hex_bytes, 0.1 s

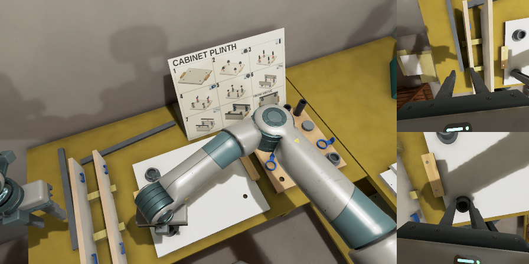R -101 785 156, 0 100 0, 100 0 4, 37. L -392 647 149, 0 100 0, 93 0 37, 44. Base. Camera 817, -1 84 54, 100 1 0

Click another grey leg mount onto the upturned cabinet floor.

80080081D800800800C94800800800800800800A78800800800
